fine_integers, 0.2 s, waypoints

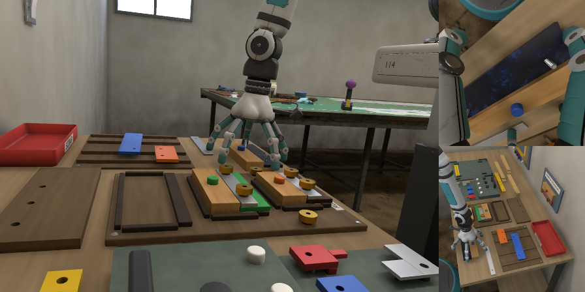R 419 -170 0, 7 1 -100, 100 2 7, 158, tips 0 -98 140, 99 -30 137, 54 74 143, -55 76 143, -102 -32 136. Base. Camera 672 543 195, -24 -94 -23, -97 23 8
41905,-16984,-39,21623,22161,790,15810,0,-9847,14035,9912,-3032,13738,5372,7439,14338,-5530,7605,14276,-10239,-3193,13554,0,0,0

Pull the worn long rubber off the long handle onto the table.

41872,-17019,-117,21632,22160,795,15810,0,-10247,13835,9712,-3232,13838,6072,8339,13838,-6130,8405,13776,-9639,-3193,13854,-1,-25,1
